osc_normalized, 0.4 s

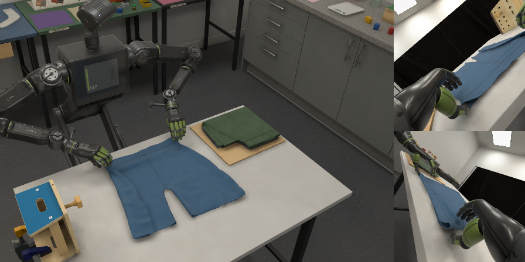R 384 -141 31, 37 40 -84, 56 62 55, 46, tips 15 16 124, 21 78 125, 4 78 125, -12 78 122, -28 80 109. L 388 214 32, 54 -20 -82, -76 29 -58, 48, tips 15 -15 123, 21 -78 125, 4 -78 125, -12 -78 121, -28 -80 109. Base. Camera 1728 -628 1315, -64 46 -62, 56 83 5

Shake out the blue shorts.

[-0.112, -0.124, 0.042, -0.032, 0.039, 0.000, -0.10, -0.001, -0.009, 0.000, 0.000, 0.012, 0.000, 0.000, 0.008, 0.000, 0.000, 0.009, 0.000, 0.000, 0.008, 0.000, -0.077, 0.049, 0.030, 0.030, 0.054, -0.099, -0.34, 0.004, 0.024, 0.002, 0.000, -0.011, 0.000, 0.000, -0.011, 0.000, 0.000, -0.009, 0.000, -0.001, -0.012, 0.000, 0.000, 0.000, 0.000]
